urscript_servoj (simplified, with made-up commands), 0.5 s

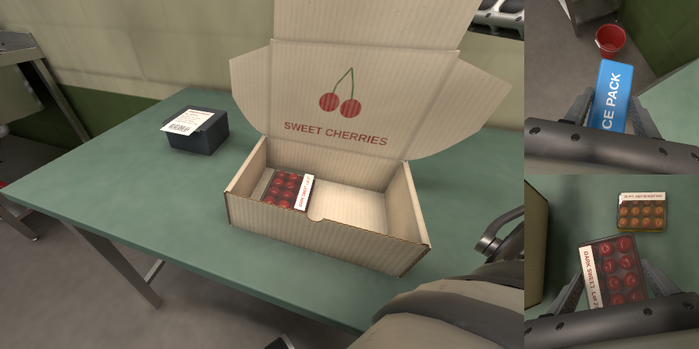R joints -10 109 9 77 -47 79 -66, 427 -492 108, 28 37 -89, 81 -58 2, 86. L joints 100 57 -80 79 -102 75 22, 606 373 143, 59 0 -81, 0 -100 0, 55. Torso joints 229. Base. Head -29 41. Camera 114 -41 310, 66 -37 -66, -49 -87 0
right: servoj([-0.1795, 1.8970, 0.1555, 1.3472, -0.8214, 1.3829, -1.1469])
right: rq_move(56)
left: servoj([1.7493, 0.9966, -1.4016, 1.3860, -1.7751, 1.3167, 0.3904])
left: rq_move(128)
set_torso([0.229])
set_base([0.000, 0.000, 0.0000])
set_head([-0.5112, 0.7195])

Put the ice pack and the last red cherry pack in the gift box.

right: servoj([0.1169, 1.4434, 0.4131, 1.6000, -1.3041, 1.7731, -0.8396])
right: rq_move(60)
left: servoj([1.7602, 0.9970, -1.4149, 1.3914, -1.7701, 1.3144, 0.3974])
left: rq_move(132)
set_torso([0.230])
set_base([0.000, 0.000, 0.0002])
set_head([-0.5088, 0.7194])
